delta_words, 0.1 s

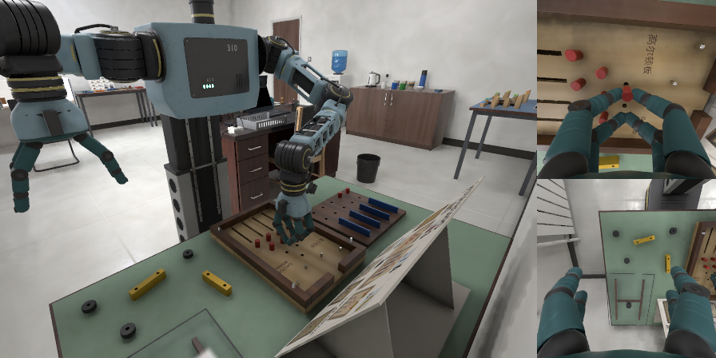R -317 177 383, 0 100 0, 74 0 67, 112, tips 19 -66 131, 19 66 131, -19 66 131, -19 -66 131. L 54 420 561, 1 100 -1, 72 -1 -69, 7, tips 18 13 130, 19 -11 131, -19 -6 128, -19 4 128. Base. Camera 1256, -1 41 91, 100 2 0

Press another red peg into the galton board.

R tipaway 0i500500500r500500500 L down 8 away 1 tipnear 1 close 7t500482492i500528484m500520488r500480488 B500500500
